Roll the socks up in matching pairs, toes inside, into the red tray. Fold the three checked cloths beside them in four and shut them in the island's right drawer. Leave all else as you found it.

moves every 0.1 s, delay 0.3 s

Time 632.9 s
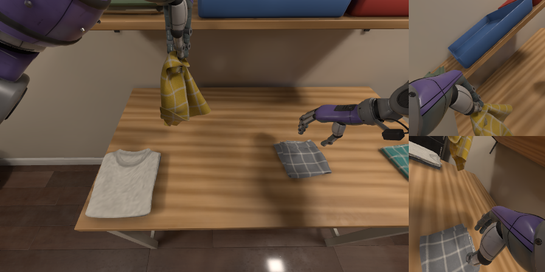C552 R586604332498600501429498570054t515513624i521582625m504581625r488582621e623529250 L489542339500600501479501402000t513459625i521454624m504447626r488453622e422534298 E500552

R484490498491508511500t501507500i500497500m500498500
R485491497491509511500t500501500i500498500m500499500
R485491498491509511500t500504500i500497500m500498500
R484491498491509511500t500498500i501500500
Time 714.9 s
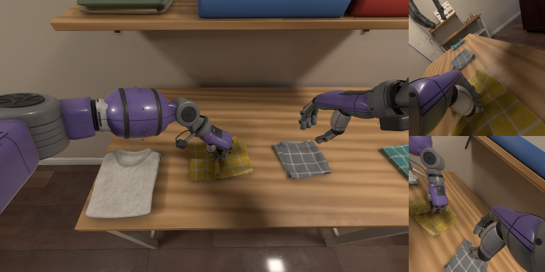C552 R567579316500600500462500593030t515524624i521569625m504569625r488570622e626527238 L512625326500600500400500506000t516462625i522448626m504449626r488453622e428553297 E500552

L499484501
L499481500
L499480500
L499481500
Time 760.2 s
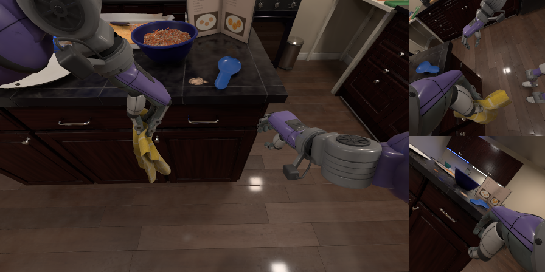C552 R542597327490592538477461589031t515524624i521569625m504570625r488570622e618539262 L467568309466592483417462459000t515461625i522448626m502451625r488453622e395528280 E500552

R476512514506503500500e475517528 L481501509500507502500
R475513514506503501500 L481501509499506502500
R475513514505503501500 L481501509499506502500
R475513514505504501500 L481501509500506502500
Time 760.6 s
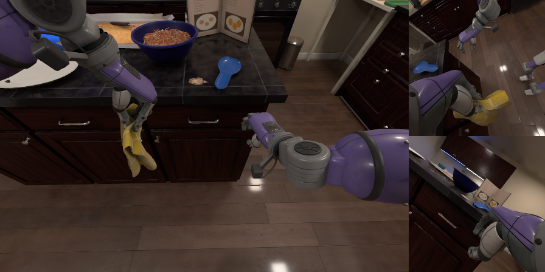C552 R531602333492588546482453587031t515524624i521569625m504570625r488570622e608547274 L459568313462591486415460467000t515461625i522448626m502451625r488453622e393529277 E500552

R476512514506504501500 L481500509500506502500
R475512514506503501500e470518517 L481500509500507503500
R476512514506503500500e470515515 L481501509500507503500
R477512515506503500500e470516513 L481501510500507502500
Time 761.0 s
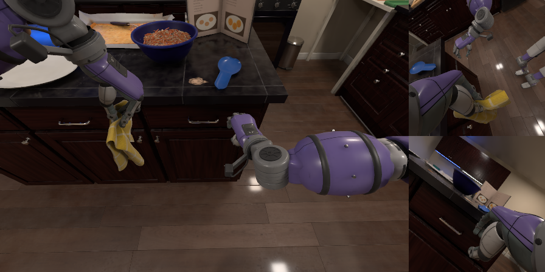C552 R521607339493585553487447584031t515524624i521569625m504570625r488570622e597556282 L451569317459590489413457475000t515461625i522448626m502451625r488453622e392529275 E500552

R479512515505503501500e472517509 L481501509499506502500
R480513515505504501500e472517507 L481501509499506502500
R481512516506504501500e471515506 L481500509500506502500
R481512516506503501500 L481501509500507502500
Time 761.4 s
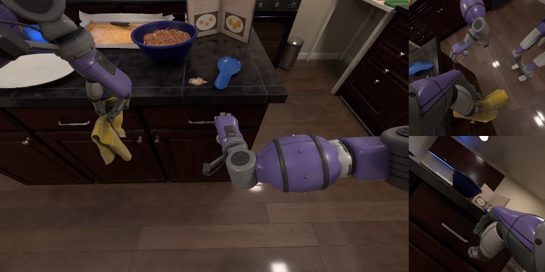C552 R511612345495580560491440579031t515524624i521569625m504570625r488570622e585562287 L443569321455589493412454484000t515461625i522448626m502451625r488453622e391529274 E500552

R481513516505503501500 L481501509500507502500
R481513516505503500500 L481500509500507502500
R482512514506503500500 L482500509500506502500
R488507509 L489501505
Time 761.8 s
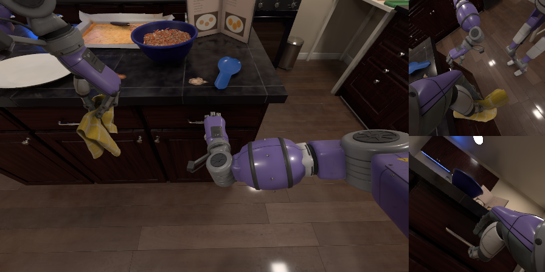C552 R503617352497575566496434575031t515524624i521569625m504570625r488570622e573569289 L435569325452588496413452493000t515461625i522448626m502451625r488453622e390529273 E500552

L496501502500501501500
L500500500
hold
hold
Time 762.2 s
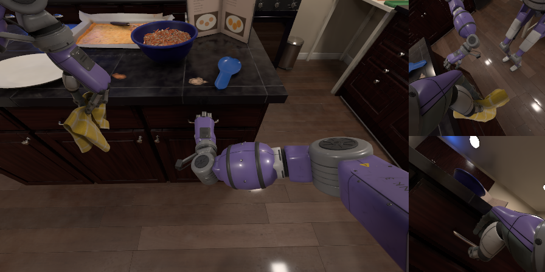C552 R497621357499571571499429571031t515524624i521569625m504570625r488570622e565573289 L429570328450587499413450499000t515461625i522448626m502451625r488453622e390529273 E500552

hold
hold
hold
hold
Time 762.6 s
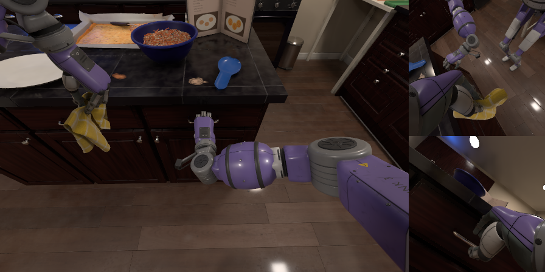C552 R497621357499571571499429571031t515524624i521569625m504570625r488570622e565573289 L429570328450587500413450499000t515461625i522448626m502451625r488453622e390529273 E500552

hold
hold
hold
hold
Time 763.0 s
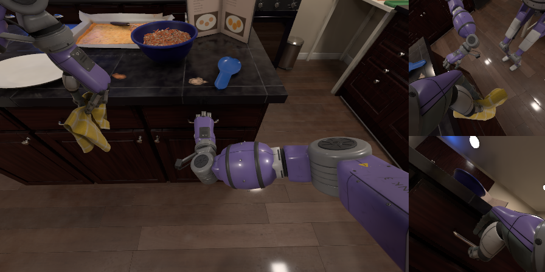C552 R497621357499571571499429571031t515524624i521569625m504570625r488570622e565573289 L429570328450587500413450499000t515461625i522448626m502451625r488453622e390529273 E500552

hold
hold
hold
hold
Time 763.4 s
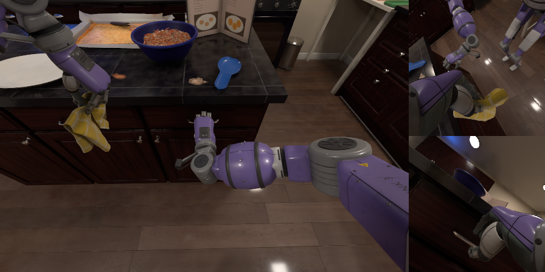C552 R497621357499571571499429571031t515524624i521569625m504570625r488570622e565573289 L429570328450587500413450499000t515461625i522448626m502451625r488453622e390529273 E500552

hold
hold
hold
hold
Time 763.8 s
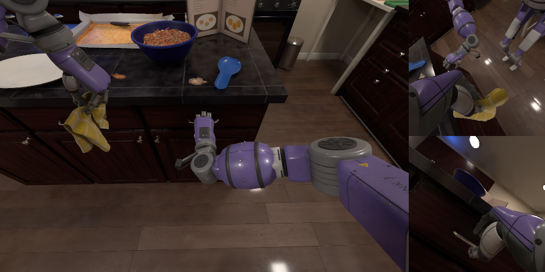C552 R497621357499571571499429571031t515524624i521569625m504570625r488570622e565573289 L429570328450587500413450499000t515461625i522448626m502451625r488453622e390529273 E500552

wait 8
R500502505
R500504511
R500505513e493498503
R500505513e493498503
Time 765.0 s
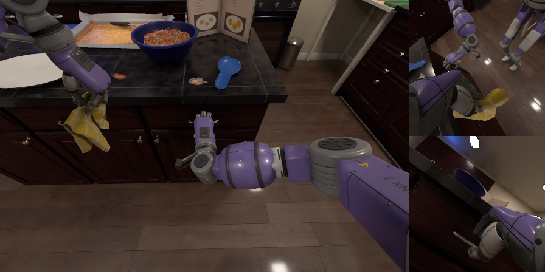C552 R497621358499571571499429571031t515524624i521569625m504570625r488570622e564573289 L429570328450587500413450499000t515461625i522448626m502451625r488453622e390529273 E500552

R500504513e493499502
R500505513e493500502
R500506511
R500508510
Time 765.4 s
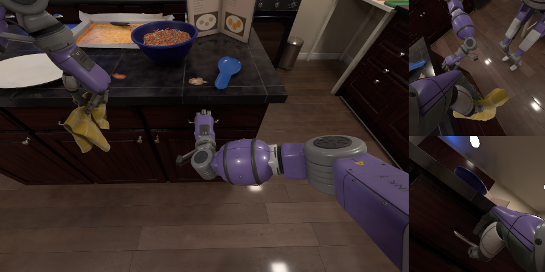C552 R497623363499571571499429571031t515524624i521569625m504570625r488570622e562572290 L429570328450587500413450499000t515461625i522448626m502451625r488453622e390529273 E500552

R500509509
R500509508
R500505505
hold
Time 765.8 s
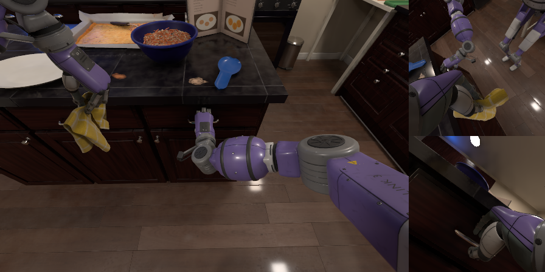C552 R497626368499571571499429571031t515524624i521569625m504570625r488570622e558573290 L429569328450587500413450499000t515461625i522448626m502451625r488453622e390529273 E500552

hold
R500500500
Rt500502500i500499500m500497500r500497500
Rt500504500i500497500m500495500r500494500
Rt500504500m500495500
Rt500504500i500497500m500495500r500494500
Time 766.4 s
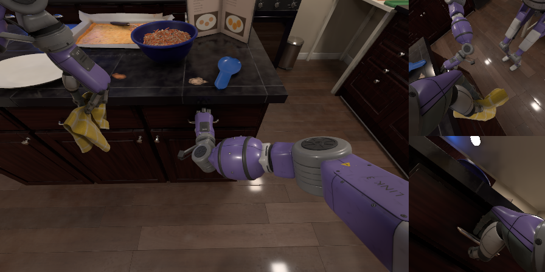C552 R497628370499571571499429571031t515524624i521569625m504570625r488570622e557573290 L429569328450587500413450499000t515461625i522448626m502451625r488453622e390529273 E500552

Rt500504500i500497500m500495500r500494500
Ri500497500m500495500r500494500
Rt500503500i500497500m500495500r500494500
Rt500504500i500497500m500495500r500494500
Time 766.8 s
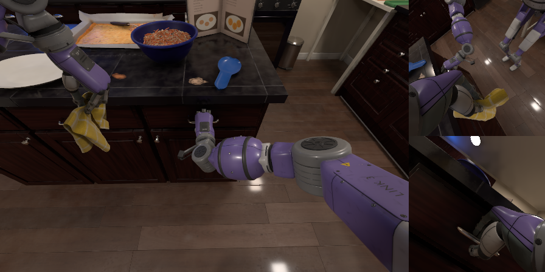C552 R497628369499571571499429571021t515529624i521566625m504563625r488562622e557573290 L429569328450587500413450499000t515461625i522448626m502451625r488453622e390529273 E500552

Ri500496500m500495500r500500499
Rt500504500m500494499
Rt500504500i500496500m500500499
Rt500504500i500496500
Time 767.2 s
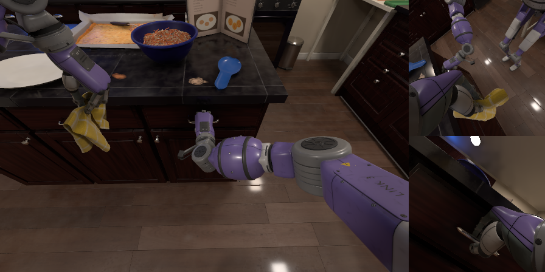C552 R497627370499571571499429571011t515533624i521562625m504557626r487557623e557573290 L429569328450587500413450499000t515461625i522448626m502451625r488453622e390529273 E500552

Rt500499500i500496500
Rt500501500i501500500m500498500
Rt501514495i500494497m501494498r500498499
Rt503527489i499487494m501491496r500497499
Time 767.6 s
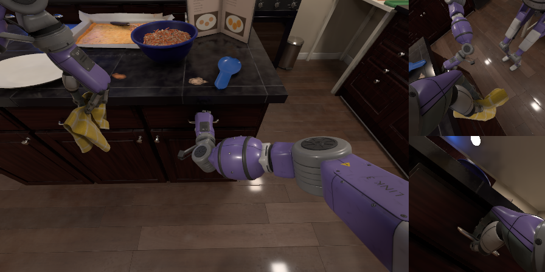C552 R497628370499571571499429571007t515536625i521558626m504558625r487559622e557573290 L429570328450587500413450499000t515461625i522448626m502451625r488453622e390529273 E500552

Rt504533483i499482492m501489494r501495498
hold
Rt503530485
Rt503528486i496485493r500495498
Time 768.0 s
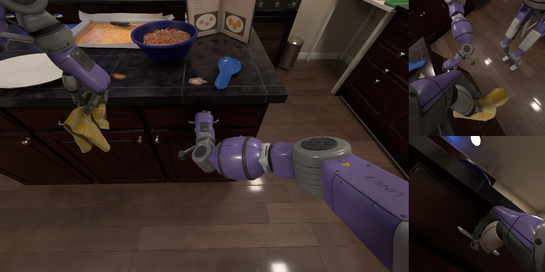C552 R497628370499571570498430571002t516539623i522556624m504556625r487559621e557574290 L429570328450587499413450499000t515461625i522448626m502451625r488453622e390529273 E500552

Rm500494497
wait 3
R499495497
R499495494
R499495490
R500494487
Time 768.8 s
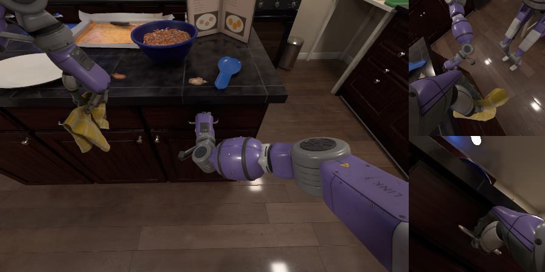C552 R497629369499571570498430571000t516542623i523553624m504553624r487557621e557574289 L429569328450587500413450499000t515461625i522448626m502451625r488453622e390529273 E500552

R500494484t504527486r501495498
R500495481
R499495478e508500498
R499495477e507500498
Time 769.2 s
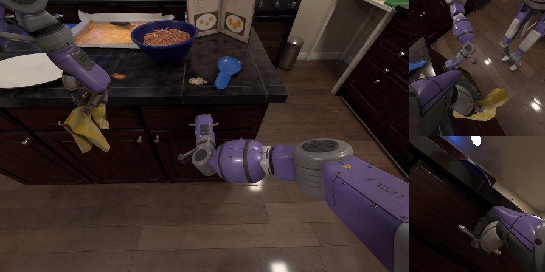C552 R497629365499571570498430571000t516542623i523553624m504553624r487557621e559575288 L429570328450587499413450499000t515461625i522448626m502451625r488453622e390529273 E500552

R499494484e505500499
hold
hold
R499495499 L500499499
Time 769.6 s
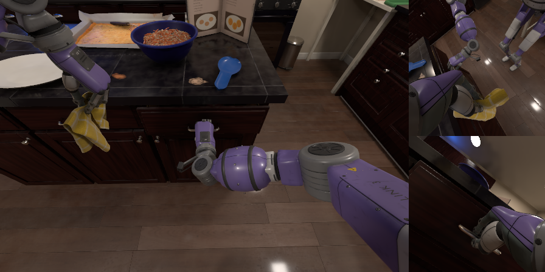C552 R497629357499571570498430571000t515542623i523553624m504553624r488557621e562576287 L429570328450587499413450499000t515461625i522448626m502451625r488453622e390529273 E500552

R499495498
R500497493
R500499486
R500499478
R500499472
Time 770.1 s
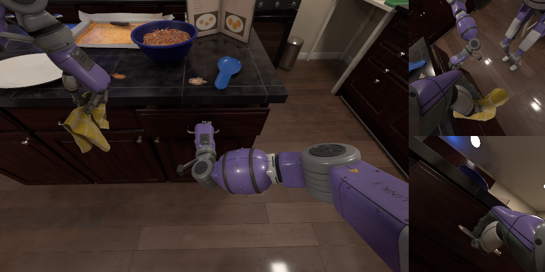C552 R497629356499571571499429571000t515541623i523553624m504553624r488557621e562576287 L429570328450587499413450499000t515461625i522448626m502451625r488453622e390529273 E500552

R500498469t505527486m500495498r501495498e507504495
R500498467e506504495
R500498465e505505494
R500499463e505507493
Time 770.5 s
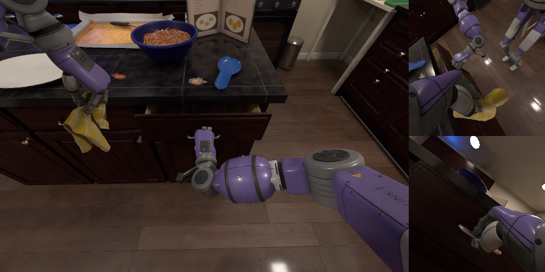C552 R498629347499571571499429571000t515542623i523553624m504553624r488557621e565578285 L429570328450587499413450499000t515461625i522448626m502451625r488453622e390529273 E500552

R500499463e504508492
R499498463e503509491
R499498463e502509491
R499498463e501509491
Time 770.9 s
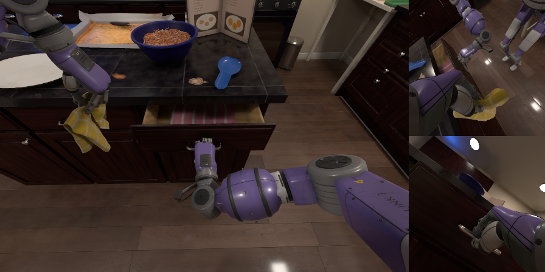C552 R498629334499571571499429570000t516542623i523553624m504552624r488557621e567580282 L429570328450587499413450499000t515461625i522448626m502451625r488453622e390529273 E500552

R499498463e502511488
R499498464e504516481
R499498466e505518477
R499498469e505518476
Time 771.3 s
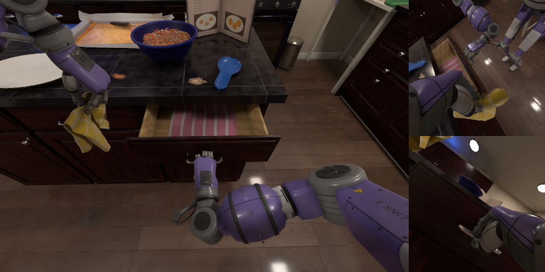C552 R498629320499571571499429570000t515542623i523553624m504552624r488557621e568584278 L429570328450587499413450499000t515461625i522448626m502451625r488453622e390529273 E500552

R499498474t506527486i497486493r500494497e504515478
R499498477e504513479
R499498481e503511482
R499498484e502508485
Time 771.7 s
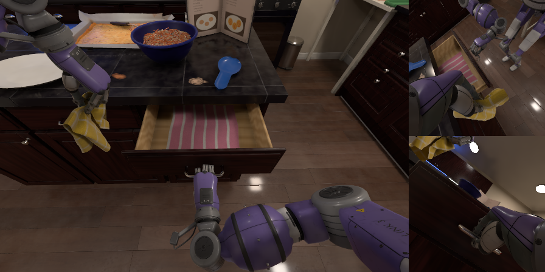C552 R498629309499571571499429571000t515542623i522553624m504552624r488557621e570591269 L429569328450587499413450499000t515461625i522448626m502451625r488453622e390529273 E500552

R499498489i500487494
hold
hold
hold
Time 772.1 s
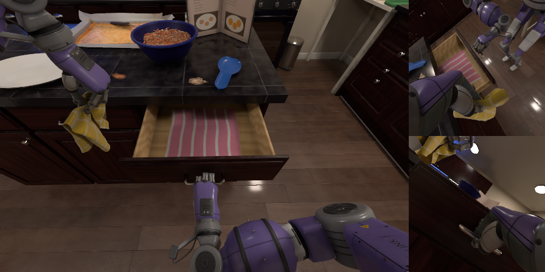C552 R498629303499571571499429571000t515542623i520553623m504551624r488556620e571594263 L429569328450587500413450499000t515461625i522448626m502451625r488453622e390529273 E500552

R499498492499500500500
R499498487498500500500e501506489
R499497481496500500500e503509482
R499497479495500501500e504509478
R499497479495500501500e504509477
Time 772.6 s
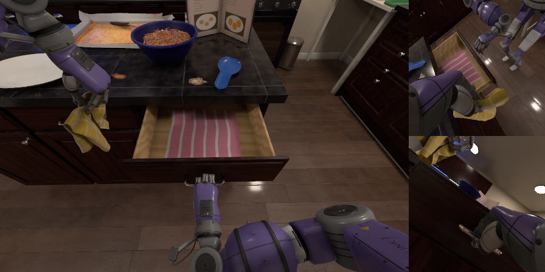C552 R498629302499571571499429571000t516542623i521553623m504552624r488556620e572595262 L429570328450587499413450499000t515461625i522448626m502451625r488453622e390529273 E500552

R499497479495500500500e503509475
R499497478495500500500e502509476
R499497479495500500500e501506481
R498497485
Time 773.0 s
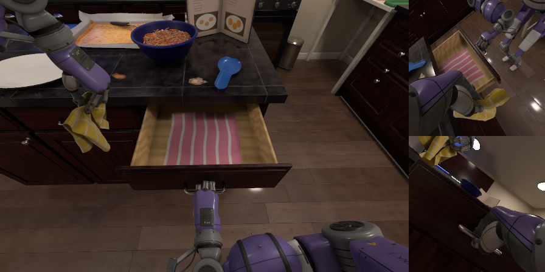C552 R499629295499575566499434575000t516542622i521553623m504552624r488556620e574598253 L429570328450587499413450499000t515461625i522448626m502451625r488453622e390529273 E500552

Rt506528486i499486494m501495498
hold
hold
hold
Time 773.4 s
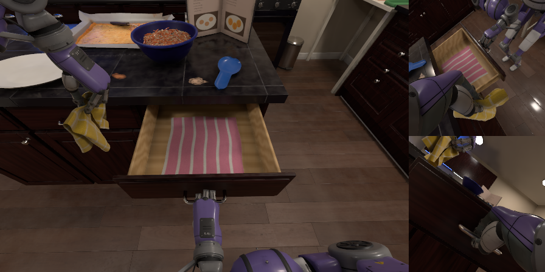C552 R499629289500578562499438578000t516542622i520552623m504551624r488556620e574600248 L429569328450587500413450499000t515461625i522448626m502451625r488453622e390529273 E500552

R499497491498500500500i501487494
R499497485496500500500
R498497480495500500500e500504485
R498497480496500501500e501505479
R498497480496500501500
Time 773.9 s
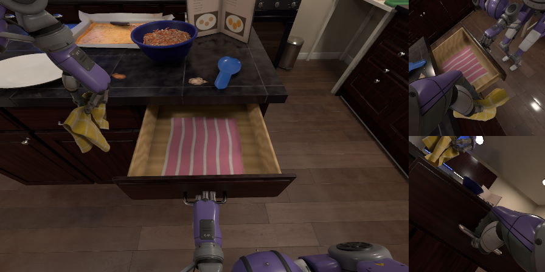C552 R499629287500580560499440580000t516542623i522552624m505551624r488556620e574600247 L429570328450587499413450499000t515461625i522448626m502451625r488453622e390529273 E500552

R498497482496500500500
R498497482496499500500
R498497483496499500500e500503485
R498497484496500500500e499503482
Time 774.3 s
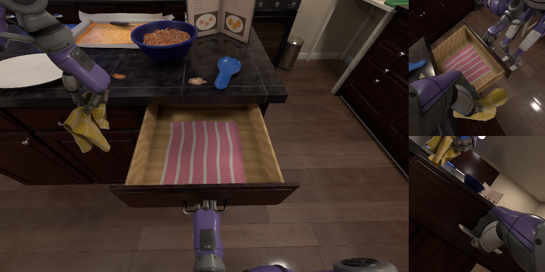C552 R499630281500583556499444583000t516543623i523552624m505551624r488556620e575601241 L429570328450587499413450499000t515461625i522448626m502451625r488453622e390529273 E500552

R497496486497500500500i497486493r501494497e499503483
R497496490
hold
hold
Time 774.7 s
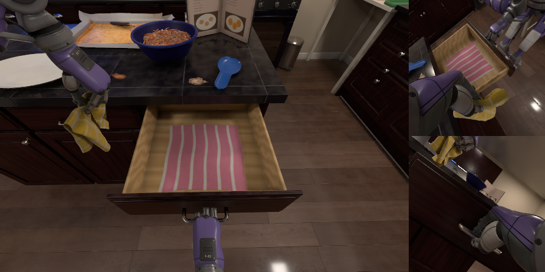C552 R499630276500585552499448585000t516543623i522552624m505551624r488556620e575602235 L429569328450587500413450499000t515461625i522448626m502451625r488453622e390529273 E500552

hold
R499498497t505521490i501490495m500497498r500495498
R500499498t502507498i500496499m500499500r500498499
R500498498500500500500t500499500i499500500m500501500r500501500
R500498497t500499500i499501500m500501500r500502500
R500498496t500499500i500502500m500502500r500502500
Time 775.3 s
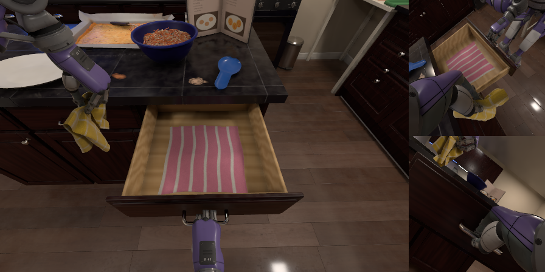C552 R499630275500585552499448585000t515543623i520553623m504551624r488556620e575602234 L429569328450587500413450499000t515461625i522448626m502451625r488453622e390529273 E500552

Rt500499499m500502499r500502500
R500498496t500495500i500505500m500507500r500505500
Rt500487500i501514500m500511499r500510500
R500499497t500486501i502517500m500513499r500513501
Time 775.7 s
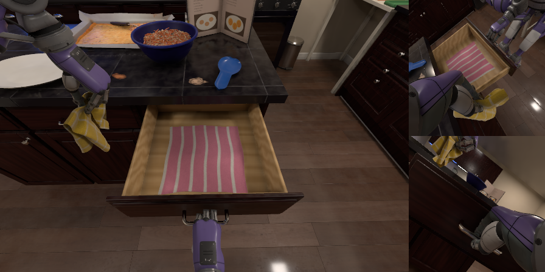C552 R499629275500585553499447585001t515539623i519556624m504554625r488559621e575602234 L429570328450587500413450499000t515461625i522448626m502451625r488453622e390529273 E500552

Rt500491501i502510501m500511500r500507501
R500500500i501501501m500505501r500501501
Ri500496500m500500501r500497500
Ri500497500
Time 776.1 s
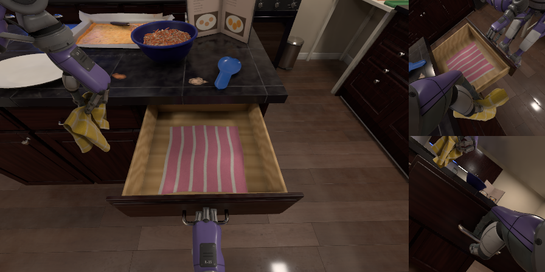C552 R499628274500585552499448585028t515526624i520571625m504567624r488571621e575602234 L429570328450587500413450499000t515461625i522448626m502451625r488453622e390529273 E500552

hold
R500499500499499500500 L500503503
R500497500498498500500 L499510507500500502500
R501495500497498500500 L498515511499500503500
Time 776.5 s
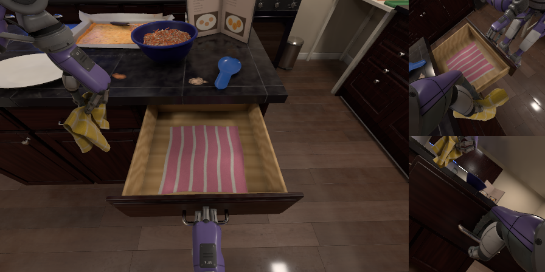C552 R499628274500585552499448585029t515525624i521569625m504569625r488569622e575602234 L429570328450587500413450499000t515461625i522448626m502451625r488453622e390529273 E500552

R501495500497497500500 L498517512500500503500e507502509
R501495500497497500500 L498517512500500503500e506501507
R501495500496497499500 L498516512501500503500
R501494501496497499500m499501500 L498516512500500503500
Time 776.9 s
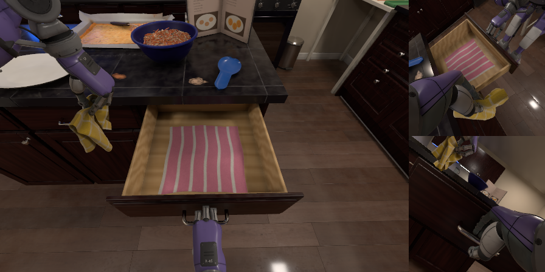C552 R499627274498587549496451587029t515525624i521569625m504569625r488569622e577602234 L428575331447585499415447499000t515461625i522448626m502451625r488453622e392531276 E500552

R500494501497497500500 L498516512500500503500
R500495500497497500500 L498517512500501503500
R501496501497498500500m500502501 L498517512501501503500
R501497501498498500500 L498516512501500503500
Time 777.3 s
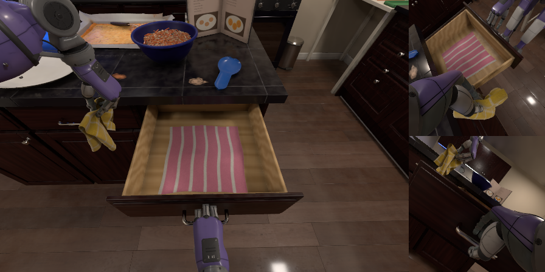C552 R499625274497590544492455589029t515525624i521569625m504568625r488569622e578601236 L427582337444583499417444499000t515461625i522448626m502451625r488453622e395533279 E500552

R500496501498498500500 L498516512500500503500
R500496501498498500500 L498517512500500503500
R500496502497498500500m500503500 L498517512500500504500
R500496502 L498517512500500504500
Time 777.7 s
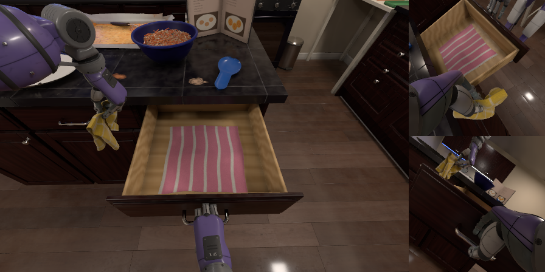C552 R499623273495591541489459590029t515525624i521569625m504568626r488569622e580600236 L426589342440580499420440499000t515461625i522448626m502451625r488453622e399535283 E500552

R500496501498498500500 L498516512501500503500
R500497501498498500500 L499517509501500503500
L501518504500500503500
L503520501500501503500
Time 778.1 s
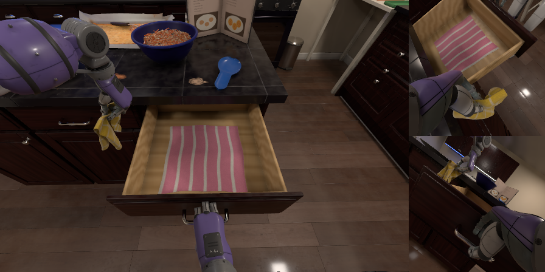C552 R499622273494592538487461591029t515525624i521569625m504568625r488569622e580600237 L425596347436577499423436499000t515461625i522448626m502451625r488453622e403538286 E500552

Rm501503500 L504521501500500504500
L503516500500500503500
hold
L500502500
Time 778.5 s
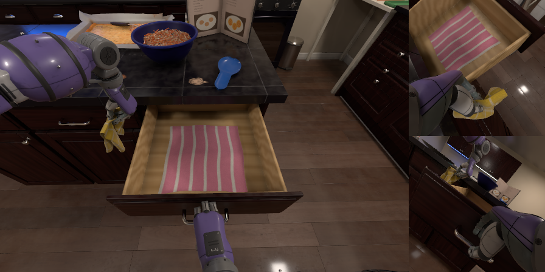C552 R499622274494593537486462591029t515525624i521569625m504568625r488569622e581600238 L425603348433574499426433499000t515461625i522448626m502451625r488453622e406541288 E500552

R500500500m500504501
hold
hold
Rm499502501
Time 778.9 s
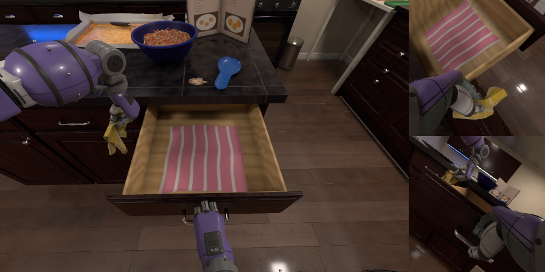C552 R499622274494593537486462591029t515525624i521569625m505569625r488569622e581600238 L426606348432573499427432499000t515461625i522448626m502451625r488453622e407542288 E500552

hold
hold
hold
Rm500501500
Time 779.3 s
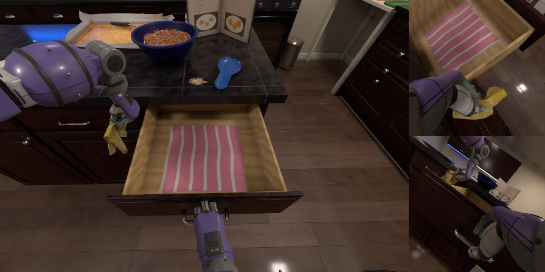C552 R499622273494593537486462591030t515525624i521569625m504570626r488569622e581600238 L426606348432573499427432499000t515461625i522448626m502451625r488453622e407542288 E500552

hold
Rm500500499
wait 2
L506500500
L511501500
L514501500e506498505
L514501501
L514501501
Rm499500501 L514502500
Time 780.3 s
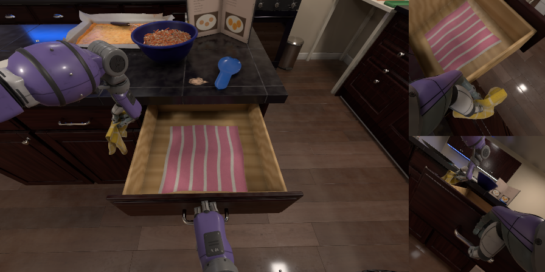C552 R499621273494593538486462591029t515525624i521569625m504569625r488569622e581600237 L429606348432573499427432499000t515461625i522448626m502451625r488453622e408542289 E500552

L514501500
L514501500
L515501500
L517501500
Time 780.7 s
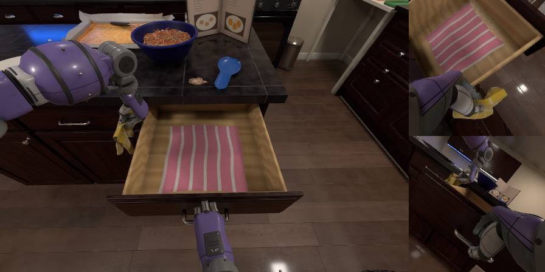C552 R500621273494593537486462591029t515525624i521569625m504569625r488569622e581600237 L435606348432573499427432499000t515461625i522448626m502451625r488453622e411543291 E500552

Rm501500500 L517500501
L517500501
L517500500
L516501500
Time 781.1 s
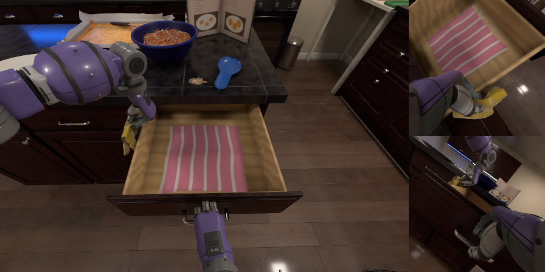C552 R500621273494593537486462591029t515525624i521569625m503569626r488569622e581600237 L441606348432573499427432499000t515461625i522448626m502451625r488453622e415543293 E500552

Rm500501499 L515502500
Rm500500499 L513504501
L511505501
L511505501
